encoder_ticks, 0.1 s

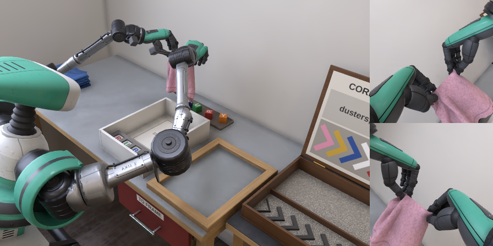R joints 126 33 -80 78 -105 43 -150, 748 -34 274, 46 33 -83, 75 35 56, 0, tips 13 42 124, 20 57 127, 4 47 125, -13 47 121, -28 49 109. L joints 109 29 -53 81 58 -58 26, 744 53 275, 47 -31 -83, -77 32 -55, 0, tips 16 -37 123, 22 -51 126, 3 -47 126, -13 -47 122, -28 -49 109. Torso joints 88. Base. Camera -164 -936 873, 58 59 -56, 72 -69 2
3486,2420,1140,2930,852,2539,339,0,13,42,124,20,57,127,4,47,125,-13,47,121,-28,49,109,3290,2376,1449,2966,2706,1383,2339,0,16,-37,123,22,-51,126,3,-47,126,-13,-47,122,-28,-49,109,88,0,0,2048

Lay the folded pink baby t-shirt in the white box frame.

3469,2445,1143,2937,842,2507,331,0,17,61,116,19,38,120,4,43,122,-13,47,121,-28,49,109,3280,2353,1439,2959,2660,1414,2365,1,21,-73,104,18,-26,113,5,-36,119,-13,-48,122,-28,-49,109,88,0,0,2048
